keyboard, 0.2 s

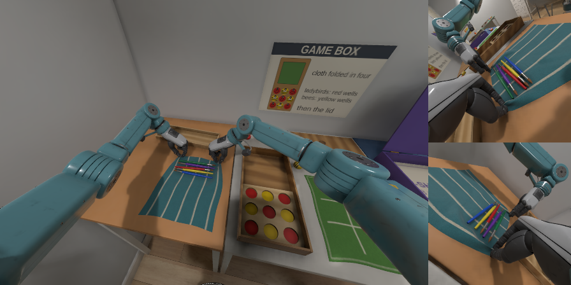R 16 482 410, 0 100 0, -98 0 20, 0, tips 15 37 125, 17 52 126, 6 43 74. L -154 485 446, 0 100 0, -98 0 17, 0, tips 16 -40 122, 16 -55 123, 7 -45 63. Base. Head 5 43. Camera 498, 0 68 74, 100 0 0

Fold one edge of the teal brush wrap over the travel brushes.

R> a1 thumb 1 1 -1 index 0 -1 0 L> d1 f1 thumb 0 -1 0
